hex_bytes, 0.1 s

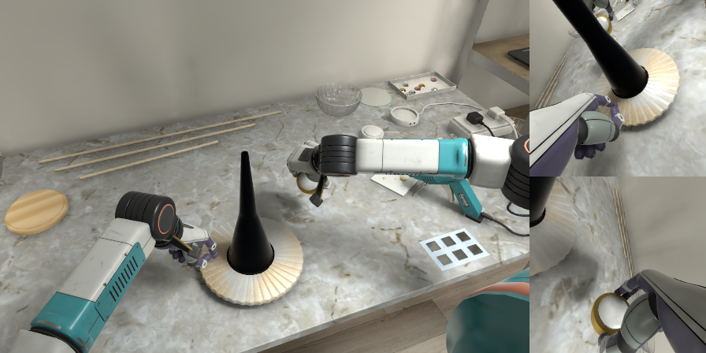R 103 636 692, 31 87 39, -78 0 63, 64, tips 15 7 122, 24 87 123, 6 85 123, -8 28 65, -17 31 56. L -155 673 455, -10 97 -24, -42 -26 -87, 0, tips 33 -78 94, 29 -111 116, 5 -29 74, -8 -26 69, -19 -29 64. Camera 740, -1 67 74, 100 1 0

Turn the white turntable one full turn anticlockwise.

8018017FF80080080179B8008008008008008008008008008008008008008008007957127C57F67C08AFFE8800800800800800800800800800800800800800800800
